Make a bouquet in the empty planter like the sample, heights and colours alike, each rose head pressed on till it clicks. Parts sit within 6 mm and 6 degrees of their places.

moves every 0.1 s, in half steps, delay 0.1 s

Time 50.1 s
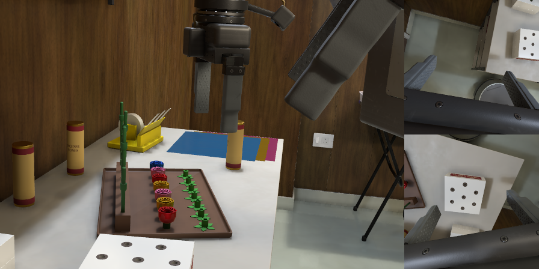C513 R505537427500600500527500404110e526430475 L514513339451587510520500598110e606448302

R503498496 L504500499 B500500469
B500500483
R501500494 L503500494500498500500
hold
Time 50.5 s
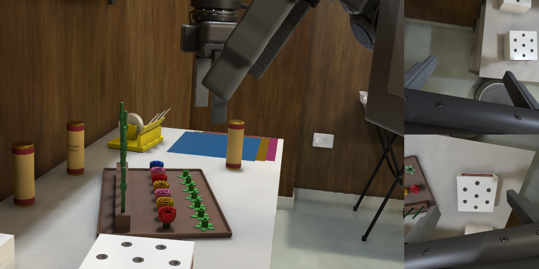C513 R504537435500600500519500402110e529430484 L506513347452587514527500596110e592448304

hold
hold
hold
hold
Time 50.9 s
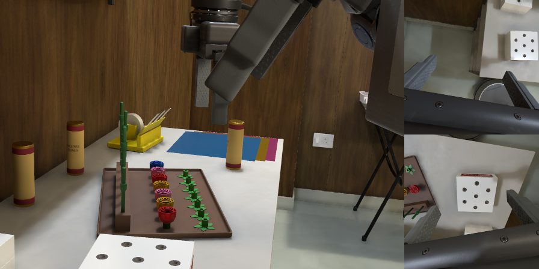C513 R504537435500600500519500402110e529430484 L507513347452587513527500596110e592448304

hold
hold
R502512521500508500500e484508519
R502526543500518500460e464518542
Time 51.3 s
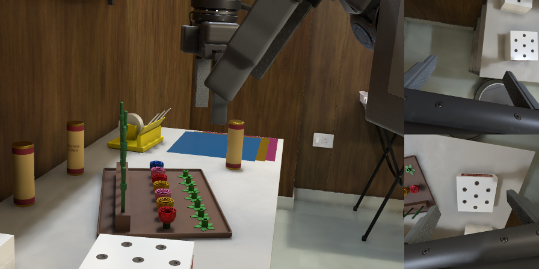C513 R504538436500600500518500402110e528430485 L507513347452587513527500596110e592448304

R501542569500526500460e440534568
R501552584500532500460e430548582
R502562590500536500500e431560589
R503564590500538500500e439564586
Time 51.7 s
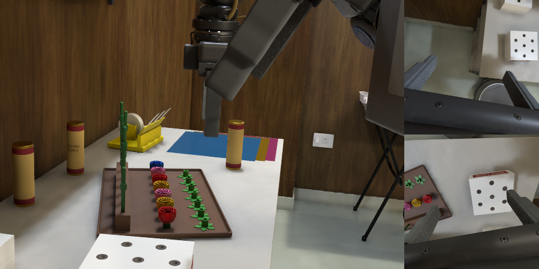C513 R505546449500600500500500400110e519436496 L506513347452587513527500596110e592448304

R504564586500538500500e446570583
R505564584502538500460e448578584
R505568584502536500460e454584583
R502570586500536500460e463588587
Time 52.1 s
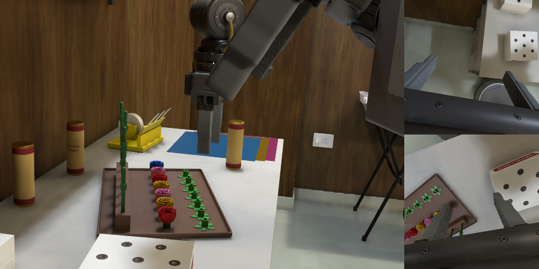C513 R506559466500600500473500404062e508450514 L507513347452587513527500596110e592448304

R503572584500538500471e472588584
R503572582500538500500e481594582
R503574580502538500500e489588581
R504574578500536500500e500592586
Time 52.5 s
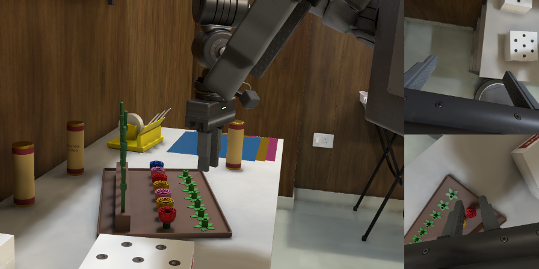C513 R506576485500600500446500416026e501473536 L506513347452587513527500596110e592448304

R502578576500536500500e507588581
R503578570500536500500e513588574
R502574557502534500500e513580561
R502566541500526500500
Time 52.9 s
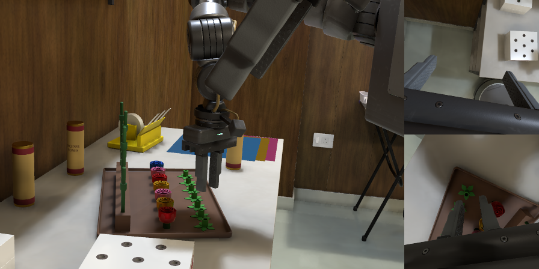C513 R507591499500600500427500431026e504491551 L506512347452587513527500596110e592448304

R500554520500516502500
R501540506
R500520500
hold
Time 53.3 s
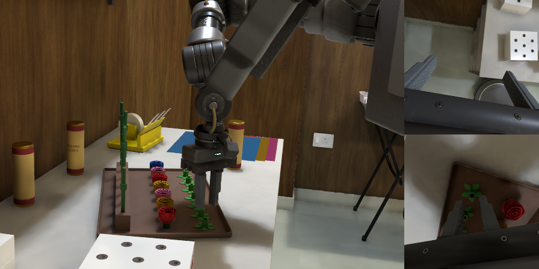C513 R507600502500600500423500437026e504498553 L506513347452587513527500596110e592448304

R500500500
hold
hold
R500522498
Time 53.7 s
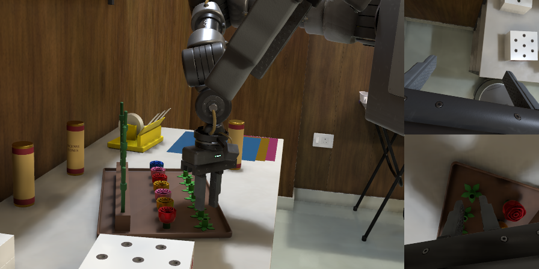C513 R507600502500600500423499437026e504498553 L507513347452587513527500596110e592448304

R500544498
R500548500
R500534502
R500518500500500500500
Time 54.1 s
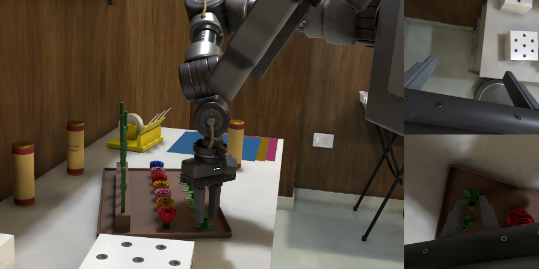C513 R507608502500600500423500437026e504504552 L506513347452587513527500596110e592448304

hold
hold
R500500500500500500484
hold
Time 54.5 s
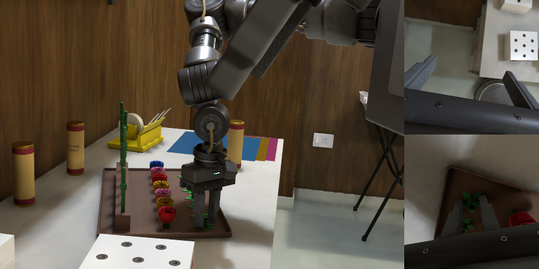C513 R507609502500600500423500437026e504505552 L507513347452587513527500596110e592448304

hold
hold
R500496500
R498476500500500500497
R490454498500500500497
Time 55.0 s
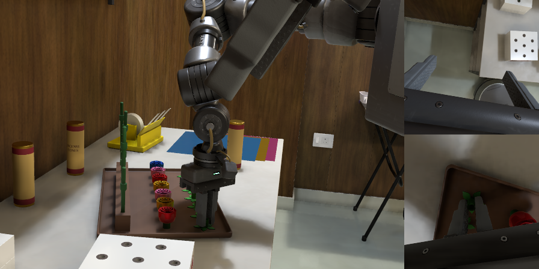C513 R507609502500600500423500437013e504504552 L506513347452587513527500596110e592448304

R472430495500498500497
R455414492500494500506
R439406489500494500500e502424490
R431406487500494500500
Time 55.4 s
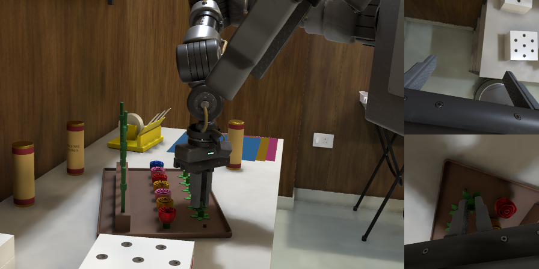C513 R501594501500600499424499435013e505492553 L507513347452587513527500596110e592448304

R425408486
R423410486500496500500
R419414487502494500500
R419416487502494500500
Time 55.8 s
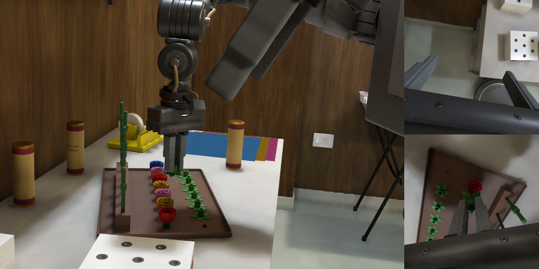C513 R488578499500600499426499433013e505482551 L506513347452587513526500596110e592448304

R419422485500494500500
R425434486500496500500
R439460491500496500500
R454486494
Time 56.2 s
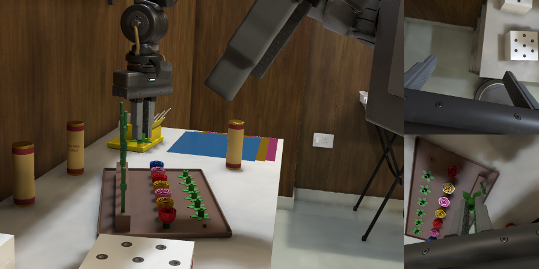C513 R470561496500600500429500430013e504472542 L506513347452587513526500596110e592448304

R474512497
R490526498
R500522500
R502510500
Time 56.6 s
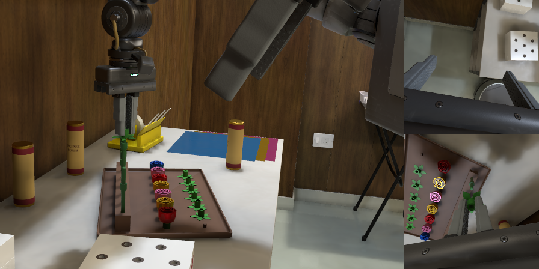C513 R465562495500600500429500429013e502474540 L506513347452587513527500596110e592448304

hold
hold
hold
R500520500
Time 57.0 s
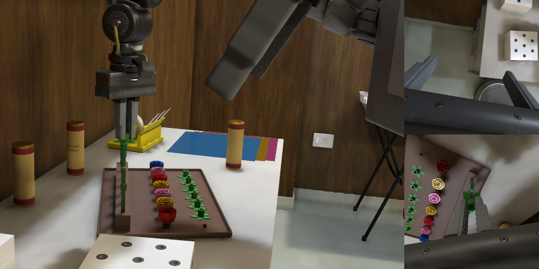C513 R466564495500600500429500429013e502475540 L507513347452587513527500596110e592448304

R500542500
R500552500e491524492
R498544500
R500532500
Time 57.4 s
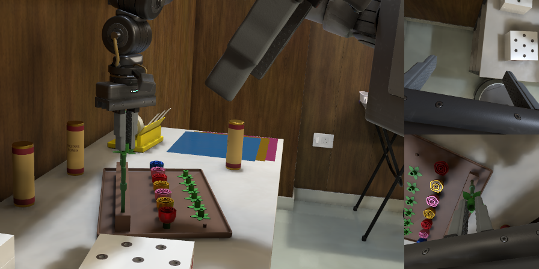C513 R465571495500600500429500429013e501479539 L506513347452587513527500596110e592448304

R502524500
R500516500
R500514500
R500512500
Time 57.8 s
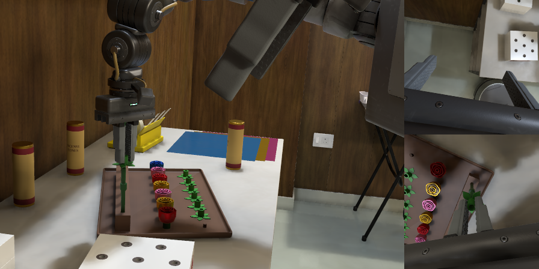C513 R465576495500600500429500429013e500481539 L507513347452587513527500596110e592448304

R500512500
R500514500
R500518500
R500524502
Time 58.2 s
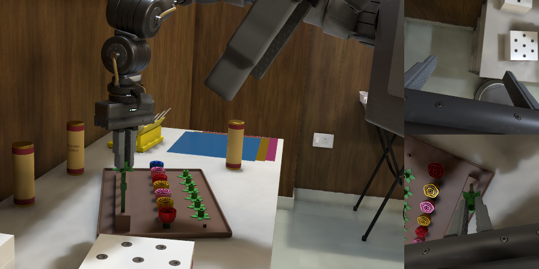C513 R465579495500600500429500429013e499483538 L506513347452587513527500596110e592448304

R500528502
R500526502
R500518500
R500510500
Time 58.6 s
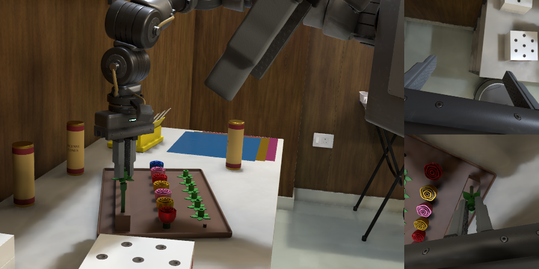C513 R465584495500600500429500429013e499487538 L506513347452587513527500596110e592448304

R500506500500500500511
hold
hold
R500500500
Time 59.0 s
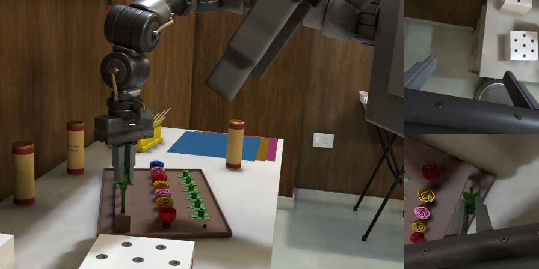C513 R465585495500600500430500429024e499487538 L506513347452587513527500596110e592448304

hold
hold
R500478500
R502458500
R502444500
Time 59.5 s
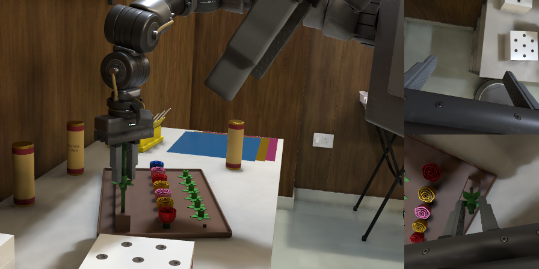C513 R465583495500600500430500429024e499485538 L506513347452587513527500596110e592448304

R506450501
R522462504500504500500
R542480506500506500526
R565508512500510500500
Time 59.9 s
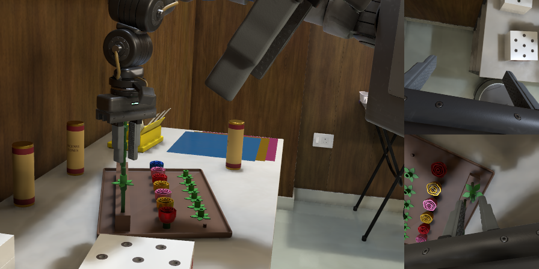C513 R467574495500600500429500430024e501480540 L507513347452587513527500596110e592448304

R579530515500512500500
R579556515500512500500
R567574512500512500500
R545582508500512498500e495548505
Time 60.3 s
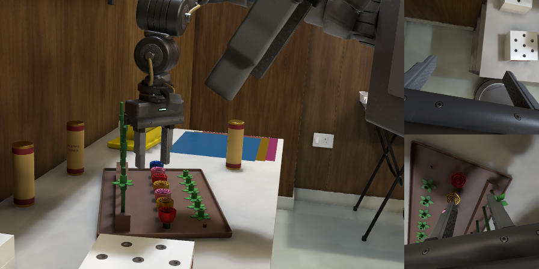C513 R483581498499600500423499436050e503486549 L507512347452587513527500596110e592448304

R524578502500510498500
R510562502500506500500
R504542501
R500520500
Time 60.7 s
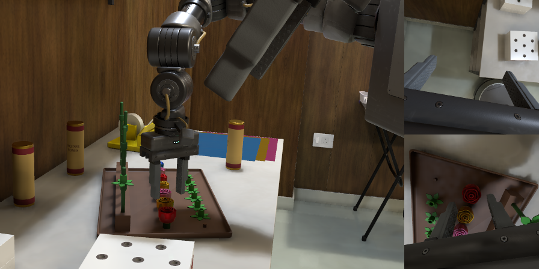C513 R487596499500600500419500441050e502494548 L506513347452587513527500596110e592448304

R500506500
hold
hold
R500512500500496500500
R500526500500492500500
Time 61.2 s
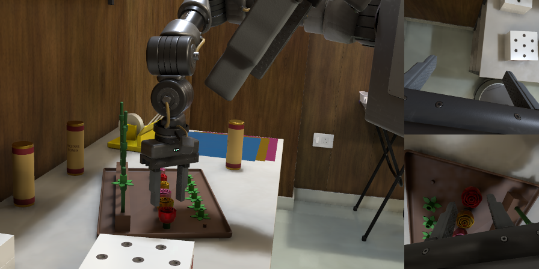C513 R487597499500600500420500441050e502495548 L506513347452587513527500596110e592448304

R502536502500490500500
R500536502500494500500
R500530500
R500520498
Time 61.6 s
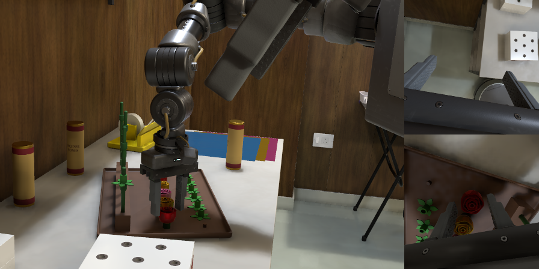C513 R487604499500600500423500437050e501500547 L506513347452587513527500596110e592448304

R500510500
hold
hold
R500500500500500500460
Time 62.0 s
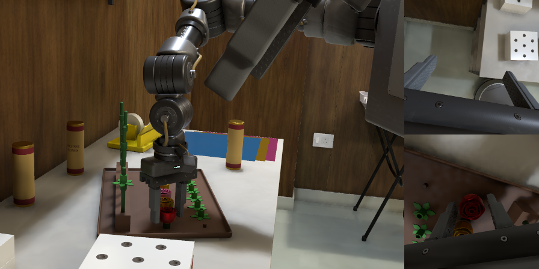C513 R487606499500600500423500437050e501501546 L506513347452587513527500596110e592448304

R500500500500500500460
R500500500500500500460
hold
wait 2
R500498500500500500460
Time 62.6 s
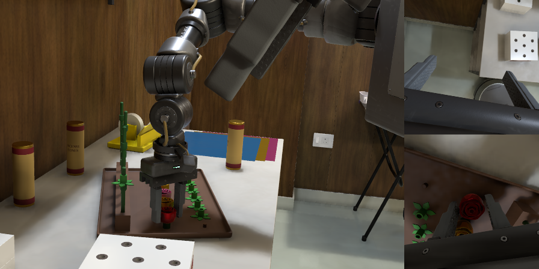C513 R487606499500600500423500437036e501501546 L506513347452587513527500596110e592448304

R500498500500500500490
R500496500500500500490
R500478500500502500490
R498452500500508500500
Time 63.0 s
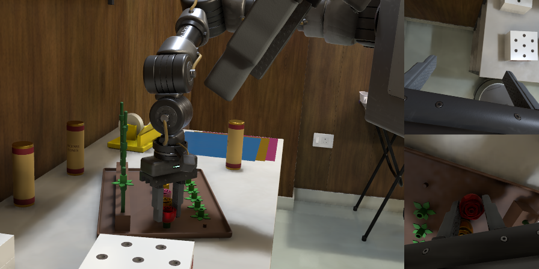C513 R487605499500600500422500437035e501500547 L506513347452587513527500596110e592448304

R491424496500518500500
R482406497500526500500
R469396494500532500500e507430497
R458400494500534498500
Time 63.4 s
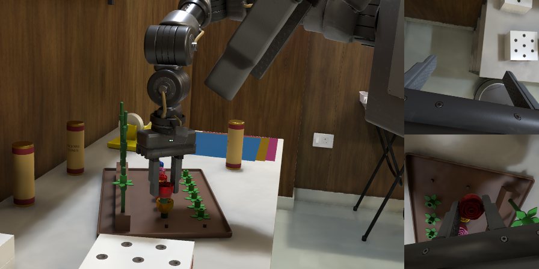C513 R484587498499600500413499450035e503489549 L507513347452587513527500596110e592448304

R449404490500534498500
R443410489500534500500
R441418489500532500500
R445432490500528500500
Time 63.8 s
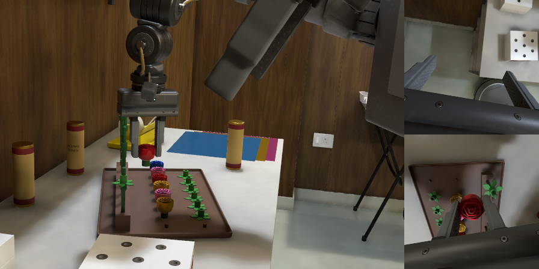C513 R474571497500600500405500470035e503480546 L506513347452587513526500596110e592448304

R453456491502522500500e496466467
R463482493502516500500e496472469
R478508498e495490481
R492522500
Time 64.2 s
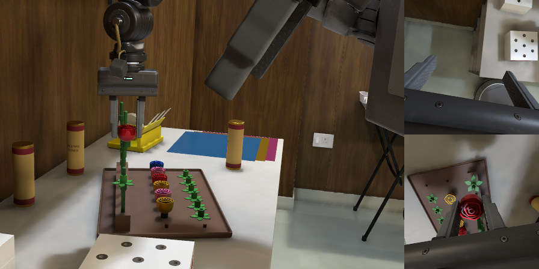C513 R465564495500600500401500484035e502474539 L506513347452587513526500596110e592448304

R500520502
hold
hold
hold
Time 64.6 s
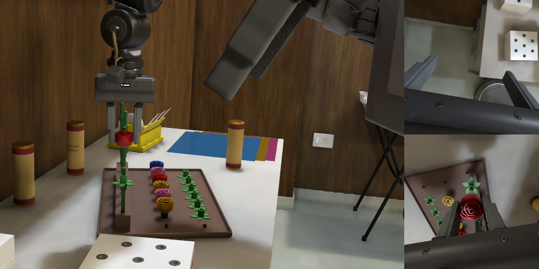C513 R465566495500600500401500484035e502475539 L506513347452587513527500596110e592448304

hold
hold
R500502500
R500506500
R500510500
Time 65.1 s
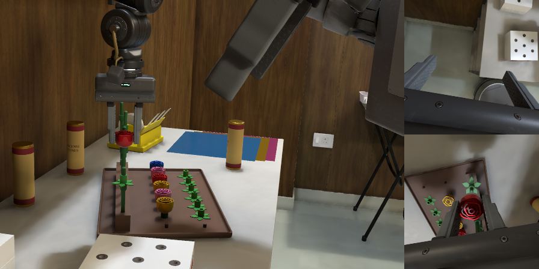C513 R465566495500600500401500483035e502475539 L506513347452587513527500596110e592448304

R500512500
R500512500
R500510500
R500510500
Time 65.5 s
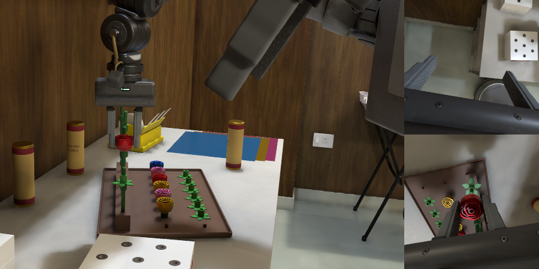C513 R465569495500600500401500483035e501477539 L506513347452587513527500596110e592448304

R500510500
R500510500
R500510500
R502510500
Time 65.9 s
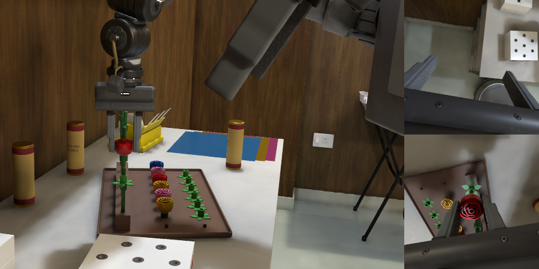C513 R465571495500600500401500484035e501478539 L506513347452587513527500596110e592448304

R502512500
R502512500
R500510500
R500510500
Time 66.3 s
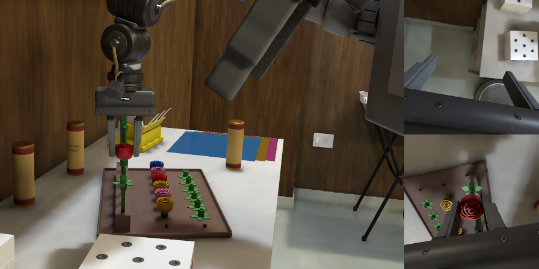C513 R465573495500600500401500483035e500480539 L506513347452587513527500596110e592448304

R500510500
R500510500
R500508500
R500510500
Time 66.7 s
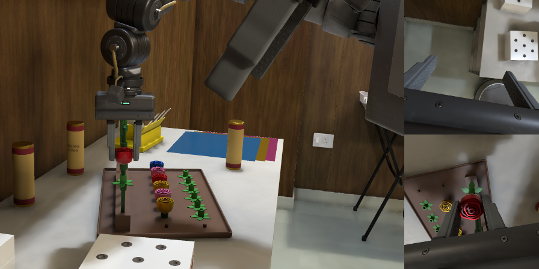C513 R465575495500600500401500483035e500481538 L507513347452587513527500596110e592448304

R500512500
R498512500
R500512500
R500514500
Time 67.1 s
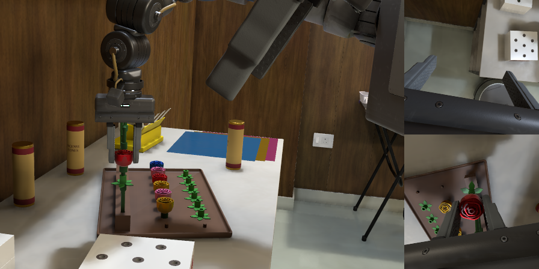C513 R465576495500600500401500483035e500482538 L507513347452587513527500596110e592448304

R500514500
R500512502
hold
hold
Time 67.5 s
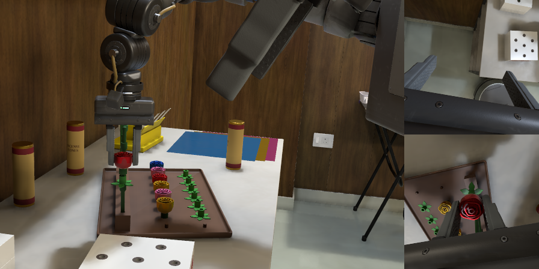C513 R465577495500600500401500483035e500482538 L507513347452587513527500596110e592448304

hold
R500484502
R500458502500502500500
R500436500
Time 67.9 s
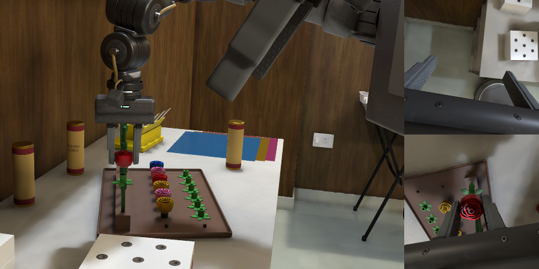C513 R465573495500600500401500484035e500480539 L506513347452587513527500596110e592448304

R505432495500502500500
R515436474500508500500
R526446450500516500500
R539456424500524500500e498466455
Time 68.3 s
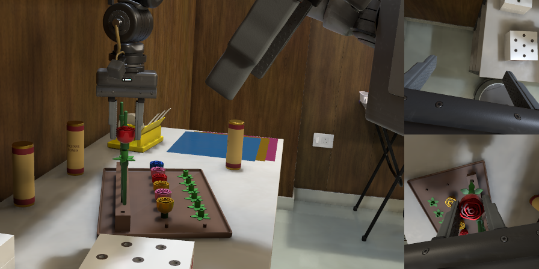C513 R467561490500600500401499490035e502473537 L507512347452587513527500596110e592448304

R548462407500528500500e500454437
R554466398500528500500e499456429
R556470395500528498500
R556474395498530498500
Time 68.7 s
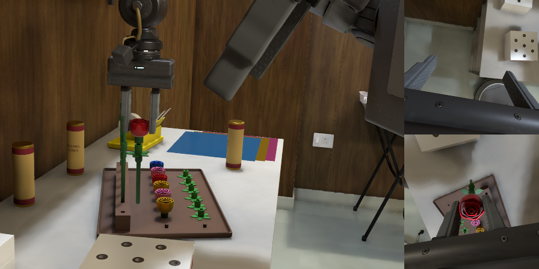C513 R477554470499600500400499509035e501465524 L507513347452587513526500596110e592448304

R556480397498530500500e504472415
R554484394500530500500e507472410
R554488394500528500500e507484408
R556494397500528500500e504500411
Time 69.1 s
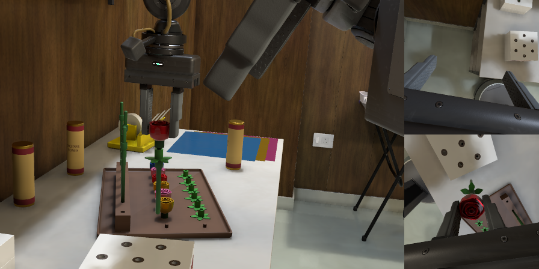C513 R488550449500600500404500529035e502461505 L506513347452587513527500596110e592448304

R550500406500526500500e506508416
R538512428498522500500e504514434
R525524452498516500500
R513532476
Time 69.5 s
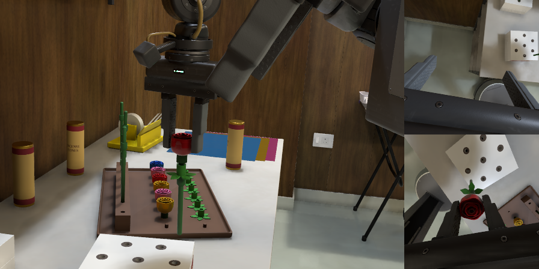C513 R496553433500600500410500544035e502463492 L507513347452587513526500596110e592448304

R505532493
R500522502
R500510502500500500500
hold
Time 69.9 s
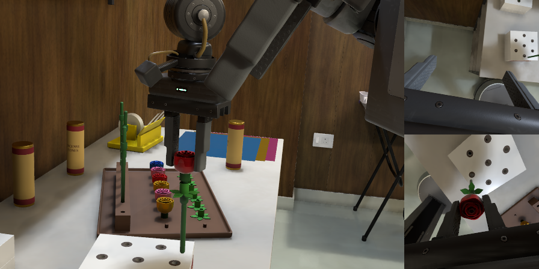C513 R496557432500600500411500545035e501466490 L506513347452587513527500596110e592448304

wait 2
R498500500
R495502495
R493502493
R491504492
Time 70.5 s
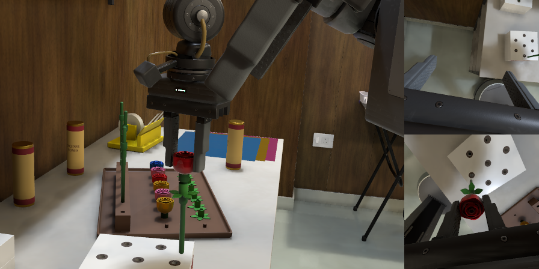C513 R496557432500600500411500545035e501467489 L506513347452587513527500596110e592448304

R491504492
R493506495
R495506495
R496510497
